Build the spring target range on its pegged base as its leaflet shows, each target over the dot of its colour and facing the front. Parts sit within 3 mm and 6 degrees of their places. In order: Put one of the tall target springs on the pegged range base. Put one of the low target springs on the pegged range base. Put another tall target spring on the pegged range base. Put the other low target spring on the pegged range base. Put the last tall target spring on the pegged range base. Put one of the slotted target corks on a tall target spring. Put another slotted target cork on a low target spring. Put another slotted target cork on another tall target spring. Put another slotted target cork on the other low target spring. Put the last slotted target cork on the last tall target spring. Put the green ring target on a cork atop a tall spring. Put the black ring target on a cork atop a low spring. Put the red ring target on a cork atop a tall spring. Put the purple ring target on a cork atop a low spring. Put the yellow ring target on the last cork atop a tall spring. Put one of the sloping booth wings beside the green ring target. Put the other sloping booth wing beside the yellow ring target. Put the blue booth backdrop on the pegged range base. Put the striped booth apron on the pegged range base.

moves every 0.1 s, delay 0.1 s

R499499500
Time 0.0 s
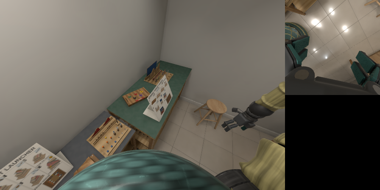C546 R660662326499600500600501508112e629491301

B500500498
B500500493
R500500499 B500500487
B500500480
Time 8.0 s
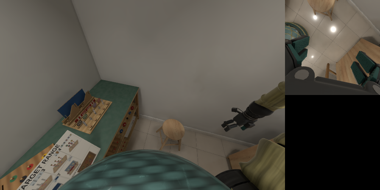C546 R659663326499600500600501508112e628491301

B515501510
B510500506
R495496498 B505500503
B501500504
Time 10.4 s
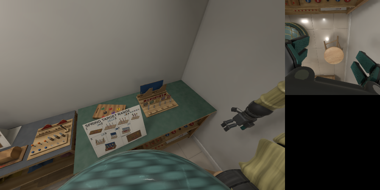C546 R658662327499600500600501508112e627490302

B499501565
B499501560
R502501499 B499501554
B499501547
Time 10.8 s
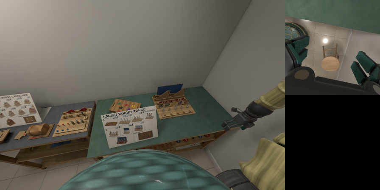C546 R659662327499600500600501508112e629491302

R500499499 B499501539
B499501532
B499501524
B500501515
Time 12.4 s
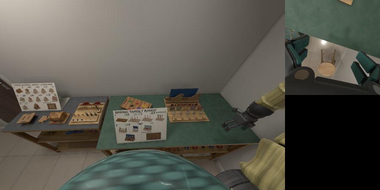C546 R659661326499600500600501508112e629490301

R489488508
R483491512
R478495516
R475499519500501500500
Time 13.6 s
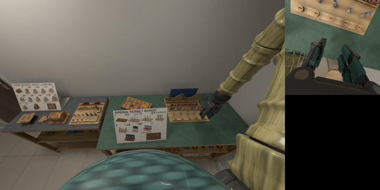C546 R620665357501600500600499503036e598493328

R458512532
R458512532
R459513532
R460515532
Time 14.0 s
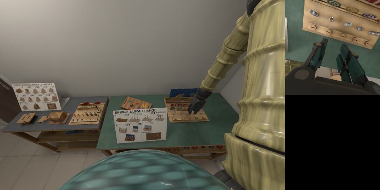C546 R602671371501600500600499503036e583499339

R461518531
R462521530
R467526526e475527521
R474530520e482529520
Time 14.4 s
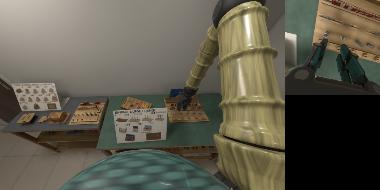C546 R585681384500600500600500503036e569509349

R485526511e492525515
R494518504
R500509501
hold
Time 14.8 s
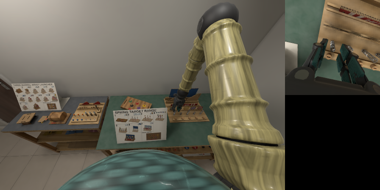C546 R581690387500600500600500503036e566517353

R500499499
hold
hold
hold
R500507500
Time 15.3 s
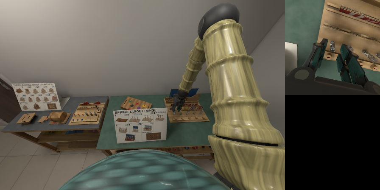C546 R581690387500600501600500503036e567517353

R500514499
R501520498499500500500
R501521498
R500516499
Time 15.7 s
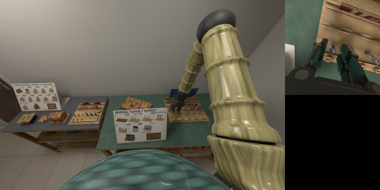C546 R582696386500600500600500503036e569524356

R500509499
R500503499
hold
R499500500
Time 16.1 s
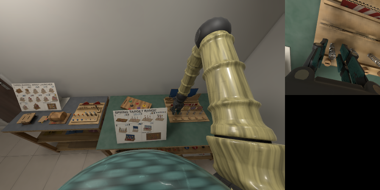C546 R582700386500600500600500503036e569526357

R500500500500500500464
R500500500
hold
hold
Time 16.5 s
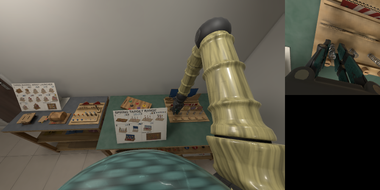C546 R582700386500600500600500503011e569526357

hold
hold
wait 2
R500490500
R499480501
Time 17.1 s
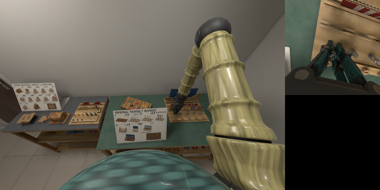C546 R582699386500600500600500504010e569525356

R498468504500501500500
R496458509500503500500
R492453514500504500500
R487453516500504500500
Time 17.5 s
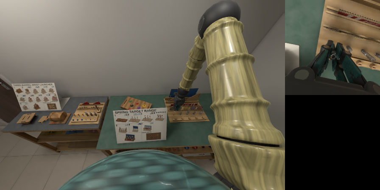C546 R580682390500600500600500500010e564512351

R478457517500504500500e463473485
R469465518500504500500e457481488
R459480518500504500500e457493493
R452493518500504500500e457503498
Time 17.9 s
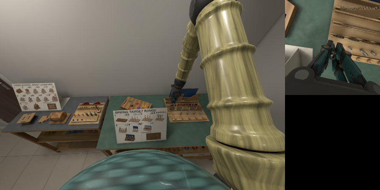C546 R567667398500600500600500493010e547503345

R450501516500504500500
R449503515500505500500
R449503515500505501500
R448503515500504501500
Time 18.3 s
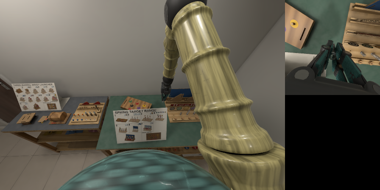C546 R545668404500600500599500486010e527508345

R450503515500504500500
R450503515500504500500e473511498
R449503515501504501500e488508500
R450503514501504501500e494508502
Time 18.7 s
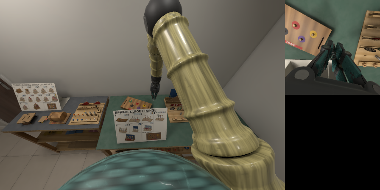C546 R523669411500600500598500480010e515513344

R450503514500504501500e496510504
R449503515500504501500e496511505
R449503515500504500500e496513506
R449503515501504500500e497515507
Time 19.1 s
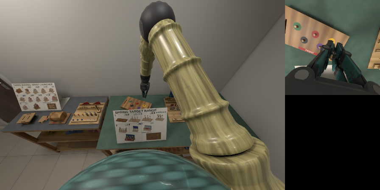C546 R501671418500600499597499474010e512518346

R450503515501504501500e498517508
R450504515501504501500e498519509
R450507514500504501500e499524511
R452511514500505501500e501529513
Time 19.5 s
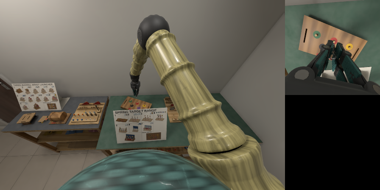C546 R478673424500600500595500468010e510527350

R462521511501505501500e502533514
R473528508501504501500e496534511
R485527504e494528507
R495519501501501500500e496517504
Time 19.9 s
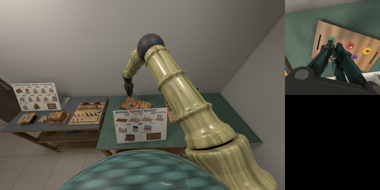C546 R465683428500600500593500462010e509541354

R499509500e497507501
R501502499500500500500
R501500499
hold
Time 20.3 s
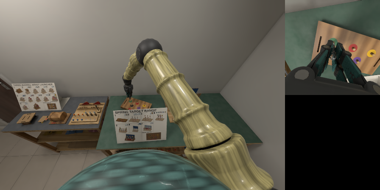C546 R465686428500600500592500462010e508543355

hold
R501502499
R501504498
R501505498
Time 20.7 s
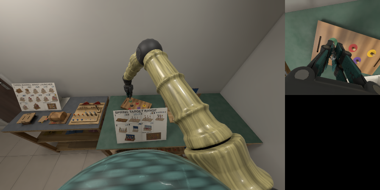C546 R466687428500600500592500462010e508543355

R500504500
R500504500
R500504500
R500505500
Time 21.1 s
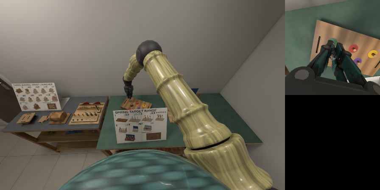C546 R466689428500600500592500462010e508545355

R500505500
R500505499
R500505499
R500505500
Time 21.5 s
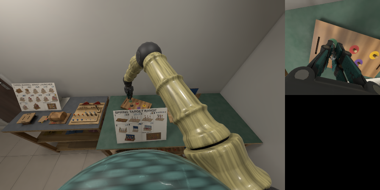C546 R466691428500600500592500462010e508547355

R500505500
R499505500
R499504500
R500504500
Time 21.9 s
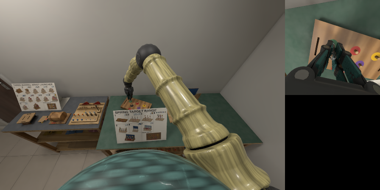C546 R466693428500600500592500462010e507549356

R500504499
R500503499
hold
hold
R500501500500500500524
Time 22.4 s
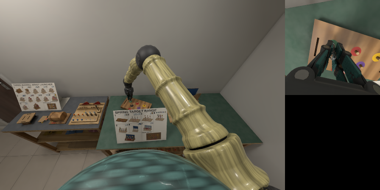C546 R466694428500600500592500462010e507550356

hold
hold
hold
hold
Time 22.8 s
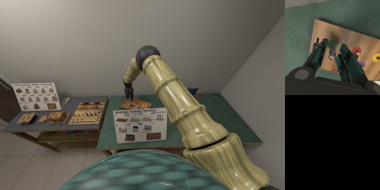C546 R466695428500600500592500462034e507550356

hold
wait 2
R500490500
R501479500
R502470505
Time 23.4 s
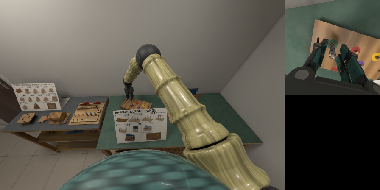C546 R466690428500600500592500462034e508546355

R506468510500499500500
R522473511500497500500
R541481508499496500500
R552489501499496500500
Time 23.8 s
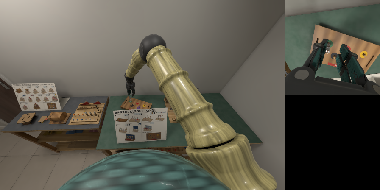C546 R476679432500600500594500465034e516537355

R554496492500495500503
R553501487500495500500e538481503
R553503485500496500500e539484503
R553503484500496500500
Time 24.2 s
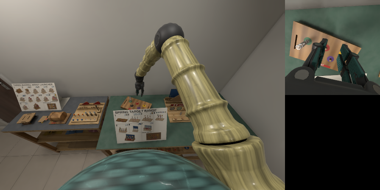C546 R499678427499600501596501472037e532529357

R554504483499496499500
R553503483499496499500
R552504484499495500500
R552504484500495500500
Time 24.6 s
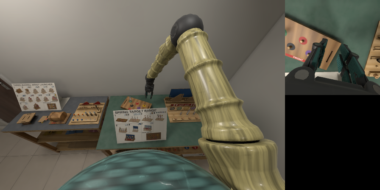C546 R522680420499600500598501479037e548523357

R553504483500496499500
R553504483499496499500
R552504483499496500500e541496496
R553504483500496500500e542496495
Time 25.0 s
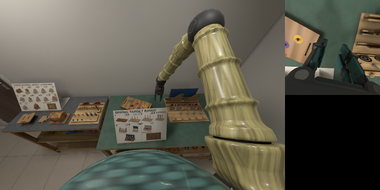C546 R546682413499600500599501485037e564520355

R553504484500496499500e540497494
R552503484500496499500e539498493
R551504482499495500500e539499492
R552506482500495500500e538501491
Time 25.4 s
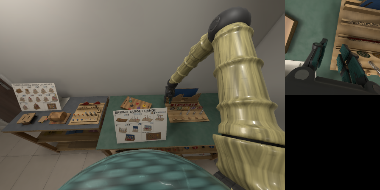C546 R569684406499600500600501492037e582519352

R551508480500496499500e537503491
R549512478500496499500e535505491
R545515476500496500500e533508492
R538521473499495500500
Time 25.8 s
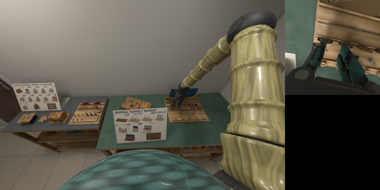C546 R590689396499600500600501499037e598521347

R528523474500495499500
R517521479500497499500
R506515486
R501507493
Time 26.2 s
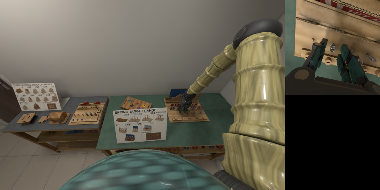C546 R599698387499600500600501504037e604527348

hold
hold
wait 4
R499499500
hold
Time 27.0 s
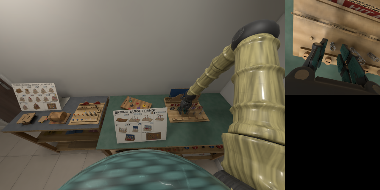C546 R599698387500600500600500504037e603527348

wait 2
R500505500
R500510501
R499514501
R499515501
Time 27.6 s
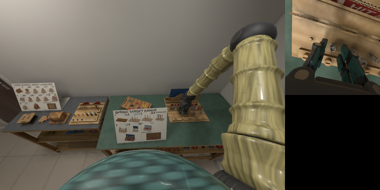C546 R599701387500600500600500504037e603530350

R500512500
R500507499
hold
hold
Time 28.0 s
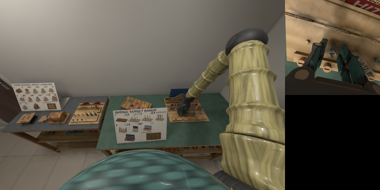C546 R599706387500600500600500504037e603534351

R500500500500500500463
R500500500
hold
hold
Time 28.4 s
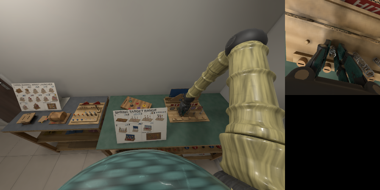C546 R599706387500600500600500504011e603534351

hold
hold
R499490500
R499480501
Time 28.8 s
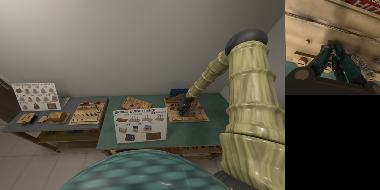C546 R599705387500600500600500504010e603532350

R497467505500501500500
R493459508500503500500
R486454512500504500500
R478455514500504500500e488467488
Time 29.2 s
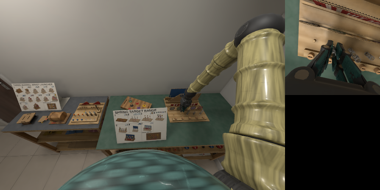C546 R596688391500600501600500500010e601519345

R469460514499504500500e481472492
R462467514499504500500e474477496
R455476513500504500500e468483501
R451482511500504500500e464488504
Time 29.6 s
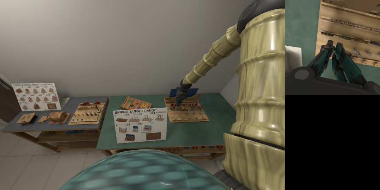C546 R580673397500600500600500494010e590508343

R448489509500504500500e462493506
R447494508500504500500
R447496508500504500500
R447497508500504501500
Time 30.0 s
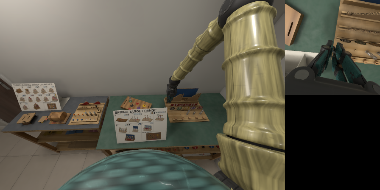C546 R557670400501600500599499488010e571506346

R446497508500504501500
R447497507500504500500
R447497507500504500500
R447497507500504501500
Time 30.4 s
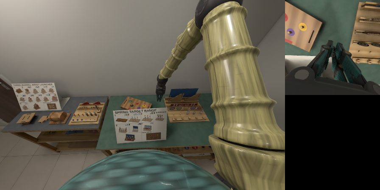C546 R534669404501600500598499481010e553507348

R447497507500503501500
R448497507500503500500e466505500
R447498508501504500500
R447498507500504500500
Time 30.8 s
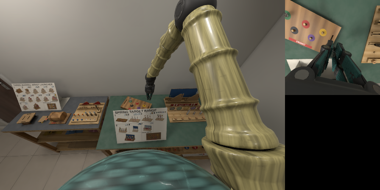C546 R510668407501600500597499476010e537509348

R447499507500504500500
R447503507500504501500
R449510507501504501500
R452517507501504500500
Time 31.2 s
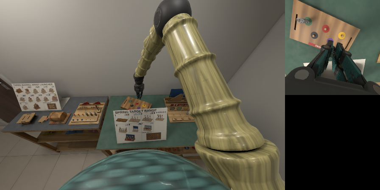C546 R488670410501600499595499470010e520515347

R458528506500504500500
R466537505500504501500
R478542503501504501500
R488541502501504500500e492535511
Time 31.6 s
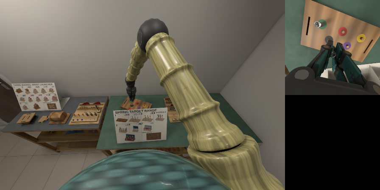C546 R472685412501600499593499464010e508531350

R494532500e504528512
R498520500501501501500
R500509500
R501503499
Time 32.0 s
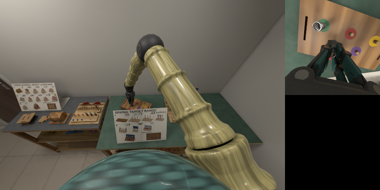C546 R470695412500600500592500462010e509539354

hold
hold
hold
hold
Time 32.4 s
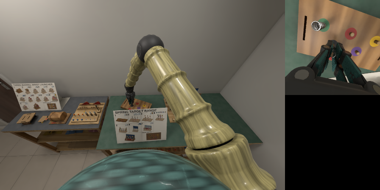C546 R471695412500600500592500462010e509539354

hold
R501499500
hold
hold
hold
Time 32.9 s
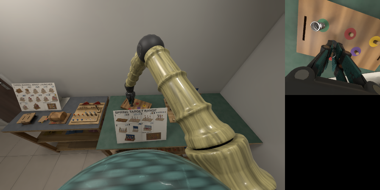C546 R471695412500600500592500462010e509539354

R500501500
R500502500
R500504499
R500504499
R500504500
